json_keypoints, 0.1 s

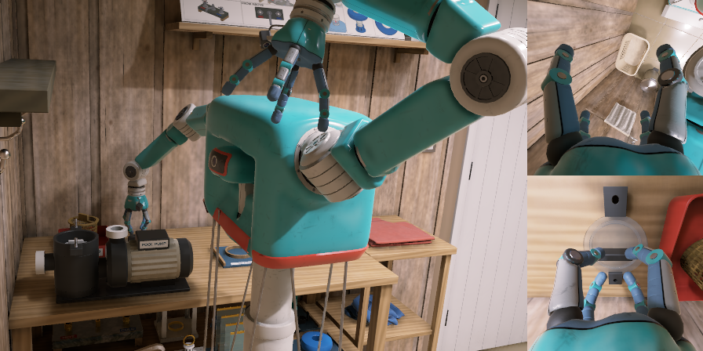R 186 -750 69, -1 1 -100, 66 -75 -2, 41, tips 0 -27 123, 27 0 123, 0 27 123, -27 0 123. L 176 329 633, 40 14 -91, -43 -84 -32, 126, tips 0 73 123, 73 0 123, 0 -73 123, -73 0 123. Base. Camera 485 1003 709, -39 -89 -23, -92 39 6
{"right": {"points": [186.8, -751.7, 188.8, 165.3, -726.9, 69.4, 205.8, -773.0, 68.3], "thumb": [0.0, -27.4, 123.5], "index": [27.4, 0.0, 123.0], "middle": [0.0, 27.4, 123.5], "ring": [-27.2, 0.0, 123.0]}, "left": {"points": [127.6, 312.5, 742.0, 144.1, 267.9, 609.8, 207.3, 390.9, 656.9], "thumb": [0.0, 72.7, 123.1], "index": [72.8, 0.0, 123.1], "middle": [0.0, -72.8, 123.1], "ring": [-72.8, 0.0, 123.1]}, "base": [0.0, 0.0, 0.000]}

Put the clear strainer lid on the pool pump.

{"right": {"points": [186.9, -753.0, 168.3, 166.0, -728.7, 48.8, 205.8, -774.1, 47.8], "thumb": [0.0, -26.9, 123.5], "middle": [0.0, 27.7, 123.5], "ring": [-27.1, 0.0, 123.0]}, "left": {"points": [127.6, 312.1, 742.1, 144.1, 267.5, 609.9, 207.3, 390.5, 657.0]}, "base": [0.1, 0.0, 0.000]}
